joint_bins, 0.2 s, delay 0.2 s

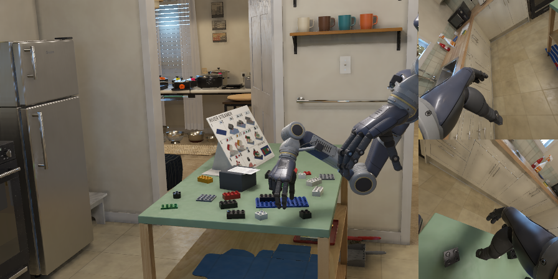R joints 29 32 -23 93 47 -101 -47, 492 -179 878, 0 0 -100, 51 86 0, 78, tips 15 0 124, 24 93 125, 6 93 125, -10 40 66, -21 39 60. L joints 84 89 -48 105 87 -96 19, 413 378 1136, 0 0 -100, -100 0 0, 96, tips 15 12 123, 21 -106 124, 4 -106 125, -13 -107 122, -28 -104 102. Torso joints 549. Base. Camera 777 1395 1426, -2 -98 -20, -100 3 -5

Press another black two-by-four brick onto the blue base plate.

121 134 131 116 103 149 163 207 128 128 128 128 128 128 128 128 128 128 128 128 128 128 128 128 128 128 128 128 128 128 255 128 128 128 128 128 128 128 128 128 128 128 128 128 128 128 128 128 128 128
